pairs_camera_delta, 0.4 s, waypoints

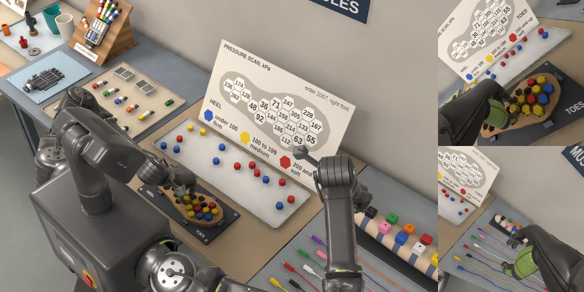R 270 154 1255, -11 77 63, 71 -38 59, 38, tips 15 21 124, 24 73 125, 6 73 125, -10 40 66, -21 39 59. L -100 158 1710, 3 70 71, -69 53 -49, 7, tips 15 -30 125, 15 -61 126, 7 -44 69, -10 -41 61, -21 -40 56. Base. Camera 1373, -4 -70 -71

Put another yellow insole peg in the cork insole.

R: position x=+0 y=+0 z=+0 grip=-1 thumb thumb_x=+0 thumb_y=+0 thumb_z=+0 index index_x=+0 index_y=+1 index_z=+0 middle middle_x=+0 middle_y=+0 middle_z=+0 ring ring_x=+0 ring_y=+0 ring_z=+0 little little_x=+0 little_y=+0 little_z=+0 | L: position x=+1 y=+5 z=+4 grip=-7 thumb thumb_x=+0 thumb_y=-5 thumb_z=-1 index index_x=+1 index_y=+5 index_z=-2 middle middle_x=+0 middle_y=+0 middle_z=+0 ring ring_x=+0 ring_y=+0 ring_z=+1 little little_x=+0 little_y=+0 little_z=+0 | base forward=+0 left=+0 turn_left=+0.0
